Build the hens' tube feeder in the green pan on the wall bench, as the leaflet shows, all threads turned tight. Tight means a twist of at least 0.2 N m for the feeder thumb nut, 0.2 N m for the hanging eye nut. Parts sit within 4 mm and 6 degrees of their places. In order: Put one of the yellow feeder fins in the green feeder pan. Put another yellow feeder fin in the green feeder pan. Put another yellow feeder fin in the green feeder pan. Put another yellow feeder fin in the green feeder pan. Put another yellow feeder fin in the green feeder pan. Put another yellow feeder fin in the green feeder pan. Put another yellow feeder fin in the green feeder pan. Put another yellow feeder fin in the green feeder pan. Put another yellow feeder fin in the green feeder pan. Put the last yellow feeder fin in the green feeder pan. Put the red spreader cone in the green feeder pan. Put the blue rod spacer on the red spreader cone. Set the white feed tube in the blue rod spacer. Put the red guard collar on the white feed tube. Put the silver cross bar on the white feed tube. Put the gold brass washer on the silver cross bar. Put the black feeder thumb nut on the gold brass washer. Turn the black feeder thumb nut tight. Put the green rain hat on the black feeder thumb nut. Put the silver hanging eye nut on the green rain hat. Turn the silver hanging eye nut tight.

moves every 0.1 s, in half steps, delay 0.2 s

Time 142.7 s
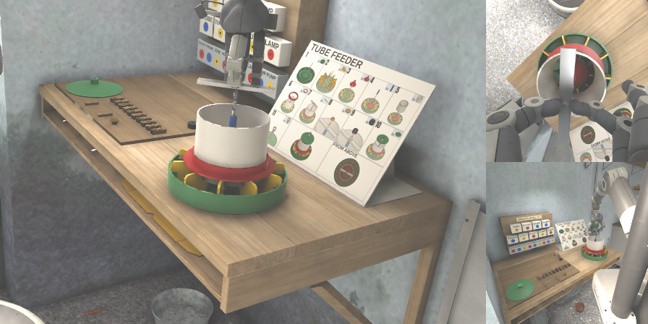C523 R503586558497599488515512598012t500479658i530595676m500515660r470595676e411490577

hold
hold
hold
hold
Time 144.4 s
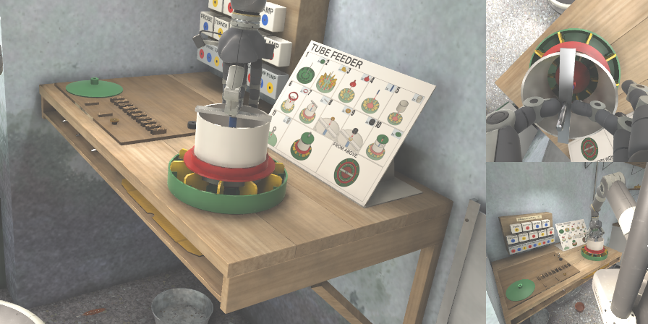C523 R503601558497599488515512598017t500477658i530595676m500518660r470595676e415494577

R500490500r500521487
R500472500i500517488r500516489
R500448500i500512491r500511492
R498426500i500510493r500508494e481480503
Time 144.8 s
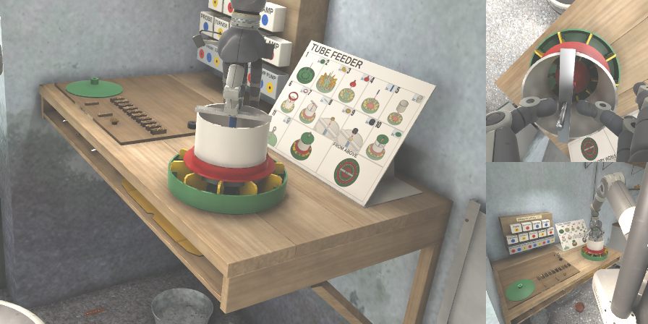C523 R503599558497599488515512598027t500473658i530613666m500524660r470614665e414493577

R491428509i500505496r500505496
R480448525500500500500
R461478545502500498500t500502500m500499500r500501499
R437504567506500499500i500503497
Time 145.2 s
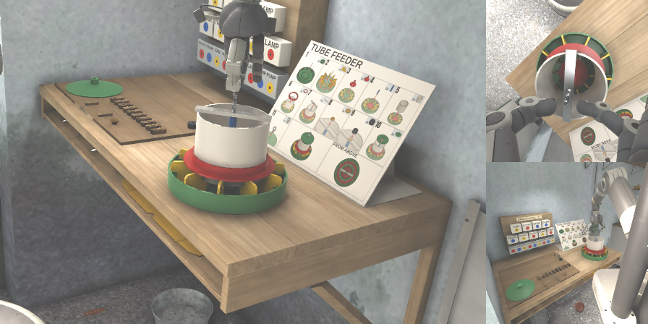C523 R502585560497599488515512598028t500473658i530624658m500524660r470624658e408488578

R423526581508500499500
R420542583510500500500
R421550581510500500500r500502498
R421554577510500500500
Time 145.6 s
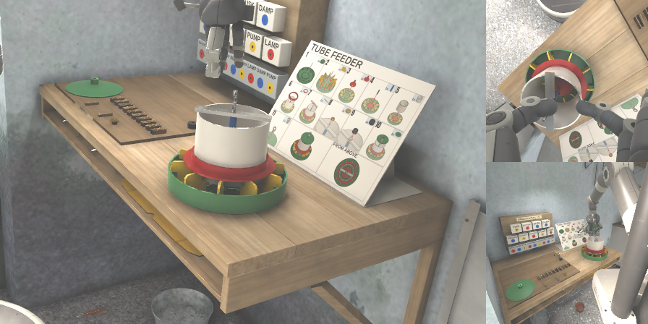C523 R488587575499600493515507599026t500474658i530622659m500524660r470623658e396479581

R421556579510500500500
R421556579508500499500
R421556577506498499500e470490522
R421556577506500499500e476496527
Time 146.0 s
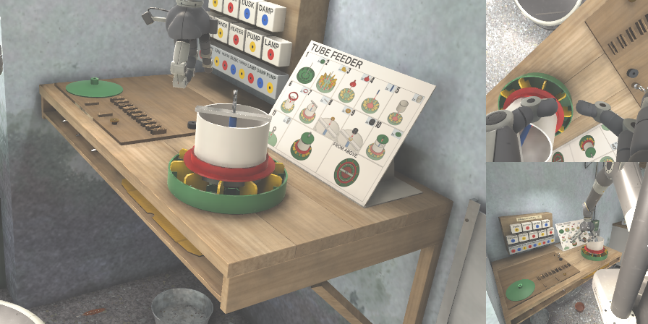C523 R470600593500600500515500599026t500474658i530622659m500523660r470623659e388475583

R421556579
R421556577504500501500
R421556577
R421556577
